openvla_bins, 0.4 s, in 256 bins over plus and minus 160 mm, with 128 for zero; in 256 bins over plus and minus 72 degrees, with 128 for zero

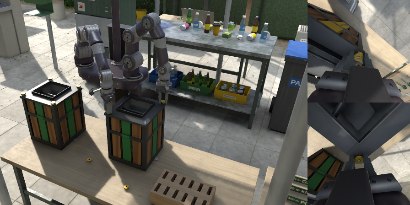R -269 44 1767, -2 86 51, 50 45 -74, 28. L 58 -10 1868, -3 86 52, 100 3 0, 28. Base. Camera 1323, 2 -86 -51

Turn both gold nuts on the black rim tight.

128 128 128 127 194 168 4 128 128 128 126 197 169 4 128 128 128
